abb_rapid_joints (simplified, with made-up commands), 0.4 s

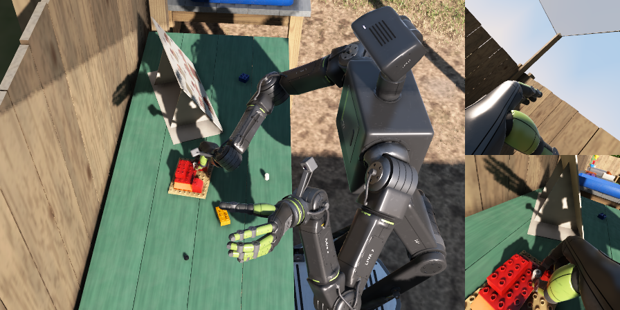R joints 48 23 -80 84 11 -105 152, 521 -200 50, 42 -7 -91, 8 -99 11, 1, tips 16 36 124, 16 59 125, 7 45 63, -10 43 56, -22 42 51. L joints 29 42 14 138 -14 -76 105, 432 446 622, 98 9 16, 14 -92 -35, 96, tips 15 12 123, 21 -106 124, 4 -106 125, -13 -107 122, -28 -104 102. Torso joints 455. Base. Camera 457 1074 1512, -3 -67 -74, -100 3 2
T_ROB_R: MoveAbsJ [48.2,23.5,-79.9,84.1,10.5,-104.5,152.0], v10, fine, tool0;
T_ROB_R: g_MoveTo 1.2;
T_ROB_R: Set_thumb [16.1,35.9,123.9];
T_ROB_R: Set_index [15.6,59.3,125.3];
T_ROB_R: Set_middle [6.7,44.9,62.9];
T_ROB_R: Set_ring [-10.4,43.0,55.7];
T_ROB_R: Set_little [-22.3,41.6,50.5];
T_ROB_L: MoveAbsJ [29.1,41.5,14.3,138.3,-14.1,-75.9,105.3], v10, fine, tool0;
T_ROB_L: g_MoveTo 96.0;
T_ROB_L: Set_thumb [15.0,12.0,123.1];
T_ROB_L: Set_index [21.1,-105.6,124.2];
T_ROB_L: Set_middle [4.0,-106.2,125.3];
T_ROB_L: Set_ring [-12.6,-106.9,121.5];
T_ROB_L: Set_little [-28.2,-104.4,102.2];
Set_torso [455.0];
Set_base [0.0,0.0,0.0];

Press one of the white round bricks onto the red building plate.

T_ROB_R: MoveAbsJ [49.5,23.6,-80.9,83.5,13.1,-104.2,151.7], v20, fine, tool0;
T_ROB_R: g_MoveTo 0.0;
T_ROB_R: Set_thumb [16.4,49.8,119.2];
T_ROB_R: Set_index [18.2,43.2,119.4];
T_ROB_R: Set_middle [6.7,44.9,62.8];
T_ROB_R: Set_ring [-10.6,43.2,55.6];
T_ROB_R: Set_little [-22.0,41.6,50.4];
T_ROB_L: MoveAbsJ [29.4,41.6,14.1,138.2,-14.0,-76.0,105.3], v10, fine, tool0;
Set_torso [454.1];
